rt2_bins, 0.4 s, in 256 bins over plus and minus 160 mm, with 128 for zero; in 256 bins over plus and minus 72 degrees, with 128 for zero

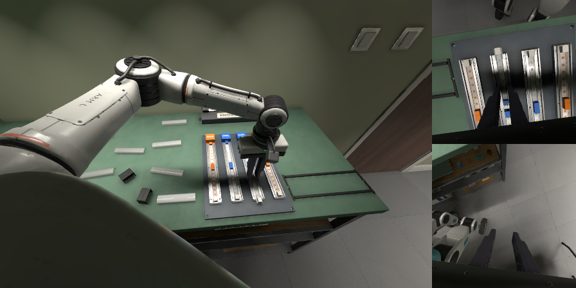R 259 -400 153, 0 0 -100, 8 -100 0, 38. L 466 77 35, 0 0 -100, -57 82 0, 17. Base. Head 30 46. Camera 140 40 498, 60 35 -72, 50 -87 0

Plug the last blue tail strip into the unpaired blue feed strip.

0 128 128 128 128 128 128 179 129 129 128 128 128 128 255 128 128 128 128 128
